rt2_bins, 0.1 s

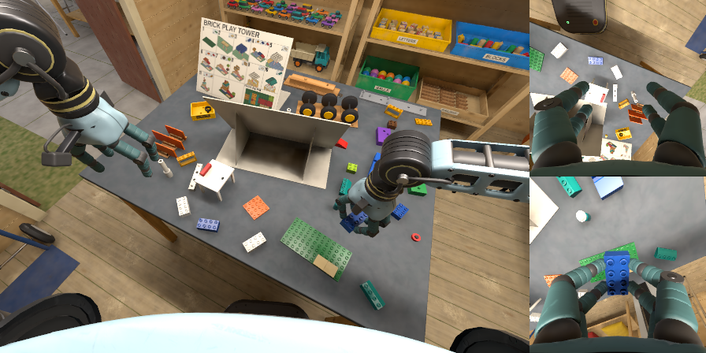R 347 -195 978, -1 -1 -100, -77 -63 1, 25, tips 19 -21 130, 19 20 130, -19 20 131, -19 -21 130. L 362 287 1133, 3 4 -100, 2 100 4, 75, tips 19 46 131, 19 -46 131, -19 -46 131, -19 45 131. Base. Head 4 56. Camera 124 5 1465, 56 4 -83, 7 -100 0

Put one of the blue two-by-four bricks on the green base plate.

0 126 138 111 128 129 140 232 128 128 128 128 128 128 128 128 128 128 128 128 128 128 128 128 128 128 83 128 128 128 128 128 128 128 128 128 128 128 128 128 128 128 128 128
